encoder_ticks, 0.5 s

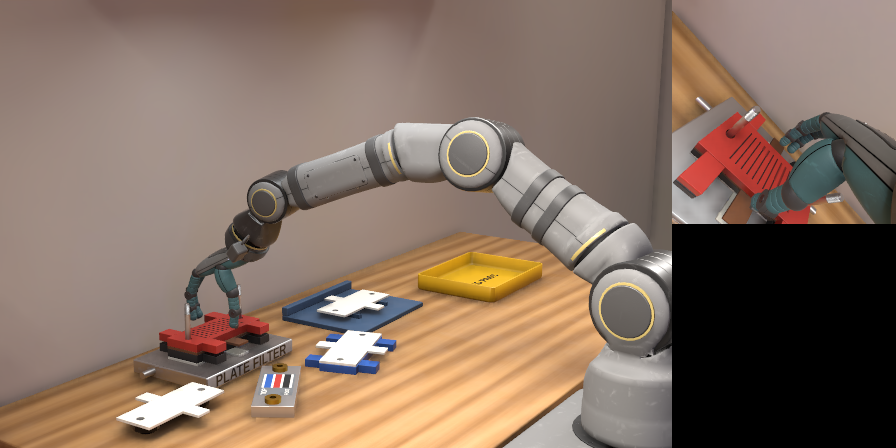R joints 5 49 14 63 -17 32 9, 685 40 874, 0 0 -100, 100 4 0, 61, tips 13 4 105, 18 76 106, 4 77 105. Torso joints 476. Base. Camera -313 1111 1337, 57 -79 -22, -81 -59 0
2109,2611,2205,2762,1858,2416,2150,61,13,4,105,18,76,106,4,77,105,476,0,0,2048

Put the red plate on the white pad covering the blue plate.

2106,2627,2197,2773,1854,2387,2156,63,13,3,105,18,76,105,4,76,105,476,0,0,2048
